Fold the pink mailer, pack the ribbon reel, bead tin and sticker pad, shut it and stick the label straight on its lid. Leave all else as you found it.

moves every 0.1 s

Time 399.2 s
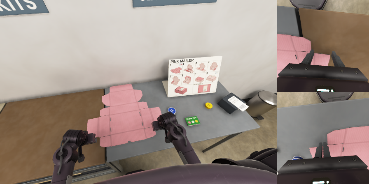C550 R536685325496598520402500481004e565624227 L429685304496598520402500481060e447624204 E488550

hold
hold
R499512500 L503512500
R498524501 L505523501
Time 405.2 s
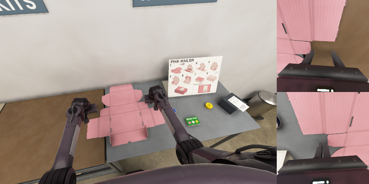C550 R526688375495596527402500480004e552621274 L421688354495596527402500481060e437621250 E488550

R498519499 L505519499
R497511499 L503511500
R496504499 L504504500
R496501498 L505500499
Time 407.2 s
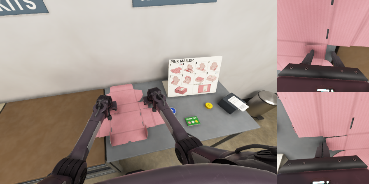C550 R524691376495596527402501481002e551621275 L452690361494596527402500480059e445619258 E488550

R489477497
R483472495
R477474494
R473481493
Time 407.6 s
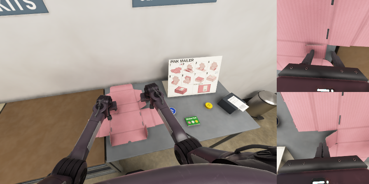C550 R518679375496596527402501481002e551621274 L452690361494596527402500480059e445619258 E488550

R466493492 L501502498
R460506491
R459511491
R460516490
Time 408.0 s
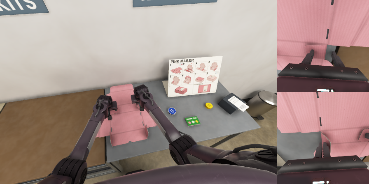C550 R502682371495596527402500480004e546620275 L452690361495596527402500480060e445619257 E488550

R470522492
R482524495
R493516497
R499502499 L499499498
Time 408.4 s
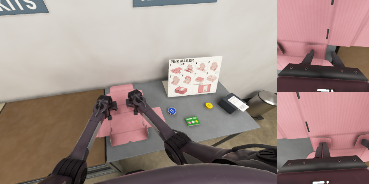C550 R495690370495596527402500480003e542618278 L452690361495596528402500480060e445619257 E488550

R506485500 L495485497
R513469502 L487469496
R526461504 L474461493
R535462503502500500536 L467463492499500500480
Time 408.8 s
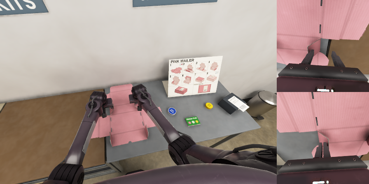C550 R501679370495596527402500480004e546620275 L446679359495596527402500480060e443621253 E488550

R531473489506500501500 L479475500496500499500
R521486472511500503500 L498487510492500499500
R513495459515500503500 L513496517488500498500
R509498452518500503500e556505451 L519500520488500498500
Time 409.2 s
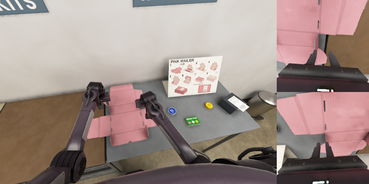C550 R511671361492591541402500480017e559626259 L443673363497599516402500480040e444616263 E488550

R506500448519500504500 L516501514491500498500
R505500446519500505500 L509500507495500499500
R504499445519500504500
R504499445519500504500 L500499499
